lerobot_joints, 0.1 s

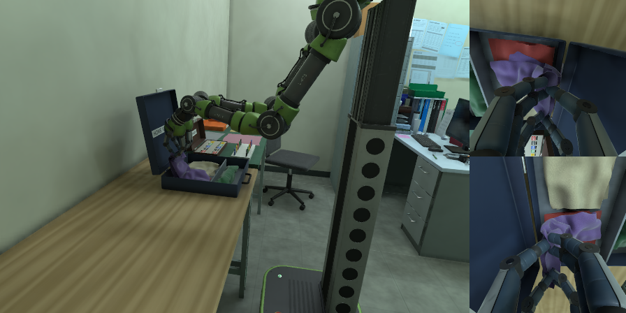R joints -19 23 78 -10 -57 -157, 664 -26 964, 6 10 -99, -100 -1 -7, 0, tips 0 -5 146, 12 9 145, -12 7 147. L joints -16 21 80 -8 -58 -160, 664 57 964, 7 -10 -99, 100 1 7, 0, tips 0 5 144, 12 -8 143, -12 -4 147. Torso joints 745. Base. Camera 227 1206 1356, 14 -94 -31, -99 -16 5
{"right_j1.pos": -19.1, "right_j2.pos": 23.0, "right_j3.pos": 77.6, "right_j4.pos": -10.1, "right_j5.pos": -57.4, "right_j6.pos": -157.4, "right_grip.pos": 0, "right_thumb_x.pos": 0.0, "right_thumb_y.pos": -5.1, "right_thumb_z.pos": 145.6, "right_index_x.pos": 11.5, "right_index_y.pos": 8.6, "right_index_z.pos": 145.4, "right_middle_x.pos": -11.5, "right_middle_y.pos": 7.0, "right_middle_z.pos": 147.1, "left_j1.pos": -16.1, "left_j2.pos": 21.4, "left_j3.pos": 80.1, "left_j4.pos": -8.4, "left_j5.pos": -57.8, "left_j6.pos": -159.8, "left_grip.pos": 0, "left_thumb_x.pos": 0.0, "left_thumb_y.pos": 5.3, "left_thumb_z.pos": 144.5, "left_index_x.pos": 11.5, "left_index_y.pos": -8.1, "left_index_z.pos": 143.4, "left_middle_x.pos": -11.5, "left_middle_y.pos": -4.2, "left_middle_z.pos": 147.0, "t1.pos": 745.0, "forward.pos": 0.0, "left.pos": 0.0, "turn_left.pos": 0.0}

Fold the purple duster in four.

{"right_j1.pos": -18.8, "right_j2.pos": 23.4, "right_j3.pos": 75.4, "right_j4.pos": -10.2, "right_j5.pos": -54.5, "right_j6.pos": -157.0, "right_grip.pos": 0, "right_thumb_x.pos": 0.0, "right_thumb_y.pos": 25.8, "right_thumb_z.pos": 124.8, "right_index_x.pos": 11.5, "right_index_y.pos": -12.6, "right_index_z.pos": 134.4, "right_middle_x.pos": -11.5, "right_middle_y.pos": -19.0, "right_middle_z.pos": 132.9, "left_j1.pos": -16.1, "left_j2.pos": 21.8, "left_j3.pos": 77.7, "left_j4.pos": -9.2, "left_j5.pos": -55.0, "left_j6.pos": -159.4, "left_grip.pos": 0, "left_thumb_x.pos": 0.0, "left_thumb_y.pos": -22.8, "left_thumb_z.pos": 124.9, "left_index_x.pos": 11.5, "left_index_y.pos": 7.9, "left_index_z.pos": 135.5, "left_middle_x.pos": -11.5, "left_middle_y.pos": 21.1, "left_middle_z.pos": 131.5, "t1.pos": 745.0, "forward.pos": 0.0, "left.pos": -0.1, "turn_left.pos": 0.0}
